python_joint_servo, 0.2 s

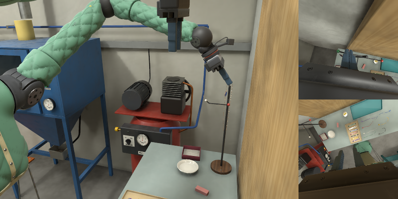R joints 125 5 -92 78 -57 97 79, 691 219 1371, 0 0 -100, -9 -100 0, 28. L joints -24 129 15 100 108 -39 27, 846 545 1185, 58 0 -82, 0 -100 0, 0. Torso joints 644. Camera 821 -388 1461, -30 88 -37, 95 31 -3
right.servo_j([2.175, 0.090, -1.614, 1.365, -0.986, 1.697, 1.386])
right.gripper.move(0.028)
left.servo_j([-0.422, 2.254, 0.260, 1.737, 1.879, -0.681, 0.477])
left.gripper.move(0.000)
torso.move(0.644)

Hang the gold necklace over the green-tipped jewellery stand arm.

right.servo_j([2.175, 0.090, -1.614, 1.366, -0.987, 1.696, 1.387])
left.servo_j([-0.424, 2.260, 0.258, 1.751, 1.866, -0.670, 0.499])
